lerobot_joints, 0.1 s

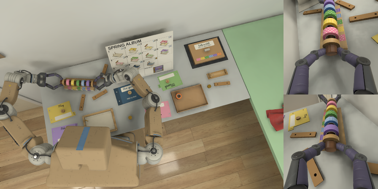R joints 77 5 -64 56 -61 17 143, 479 91 56, -5 85 -52, 98 -5 -18, 22, tips 0 -20 145, 0 19 146. L joints 102 50 -117 58 -49 64 108, 490 326 54, 8 -79 -61, -98 6 -20, 21, tips 0 21 145, 0 -17 145. Torso joints 388. Base. Camera 101 -214 1264, 24 -1 -97, 0 -100 1
{"right_j1.pos": 76.9, "right_j2.pos": 5.2, "right_j3.pos": -63.7, "right_j4.pos": 55.6, "right_j5.pos": -61.2, "right_j6.pos": 16.6, "right_j7.pos": 143.4, "right_grip.pos": 18, "right_thumb_x.pos": 0.0, "right_thumb_y.pos": -19.8, "right_thumb_z.pos": 145.1, "right_index_x.pos": 0.0, "right_index_y.pos": 19.0, "right_index_z.pos": 145.7, "left_j1.pos": 102.3, "left_j2.pos": 50.3, "left_j3.pos": -116.5, "left_j4.pos": 58.4, "left_j5.pos": -49.0, "left_j6.pos": 64.3, "left_j7.pos": 108.4, "left_grip.pos": 17, "left_thumb_x.pos": 0.0, "left_thumb_y.pos": 20.8, "left_thumb_z.pos": 145.2, "left_index_x.pos": 0.0, "left_index_y.pos": -17.1, "left_index_z.pos": 145.2, "t1.pos": 387.8, "forward.pos": 0.0, "left.pos": 0.0, "turn_left.pos": 0.0}

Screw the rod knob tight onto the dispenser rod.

{"right_j1.pos": 73.2, "right_j2.pos": 9.7, "right_j3.pos": -63.3, "right_j4.pos": 69.1, "right_j5.pos": -55.5, "right_j6.pos": 7.2, "right_j7.pos": 141.0, "right_grip.pos": 19, "right_thumb_x.pos": 0.0, "right_thumb_y.pos": -21.9, "right_thumb_z.pos": 145.1, "right_index_x.pos": 0.0, "right_index_y.pos": 21.0, "right_index_z.pos": 145.7, "left_j1.pos": 103.7, "left_j2.pos": 49.2, "left_j3.pos": -120.4, "left_j4.pos": 57.0, "left_j5.pos": -47.2, "left_j6.pos": 67.3, "left_j7.pos": 111.3, "left_grip.pos": 18, "left_thumb_x.pos": 0.0, "left_thumb_y.pos": 22.8, "left_thumb_z.pos": 145.3, "left_index_x.pos": 0.0, "left_index_y.pos": -19.2, "left_index_z.pos": 145.2, "t1.pos": 387.9, "forward.pos": 0.0, "left.pos": 0.0, "turn_left.pos": 0.0}
